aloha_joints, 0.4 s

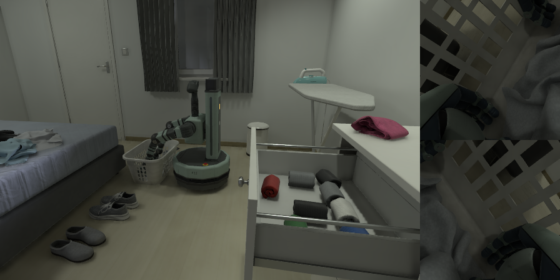R joints 81 -5 6 61 5 17 -4, 577 -125 27, 0 0 -100, 99 10 0, 27, tips 12 19 104, 17 59 105, 3 60 105, -10 60 102. L joints 77 -4 25 54 11 15 -24, 577 46 30, 0 -1 -100, -97 24 0, 28, tips 13 -19 105, 18 -59 105, 3 -60 105, -11 -60 102. Torso joints 112. Base. Camera -468 1945 1066, 19 -93 -32, -98 -19 0
[1.340, -0.078, 0.434, 0.945, 0.193, 0.258, -0.427, 0.35, 0.013, -0.019, 0.105, 0.018, -0.059, 0.105, 0.003, -0.060, 0.105, -0.011, -0.060, 0.102, 1.413, -0.088, 0.113, 1.064, 0.086, 0.304, -0.077, 0.34, 0.012, 0.019, 0.104, 0.017, 0.059, 0.105, 0.003, 0.060, 0.105, -0.010, 0.060, 0.102, 0.112, 0.000, 0.000, 0.000]

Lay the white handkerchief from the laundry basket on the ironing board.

[1.314, -0.076, 0.423, 0.944, 0.178, 0.282, -0.428, 0.35, 0.013, -0.018, 0.104, 0.018, -0.059, 0.105, 0.003, -0.060, 0.105, -0.011, -0.061, 0.102, 1.386, -0.088, 0.110, 1.063, 0.083, 0.334, -0.077, 0.34, 0.012, 0.019, 0.104, 0.017, 0.059, 0.105, 0.003, 0.060, 0.105, -0.010, 0.060, 0.102, 0.112, 0.000, 0.000, 0.000]
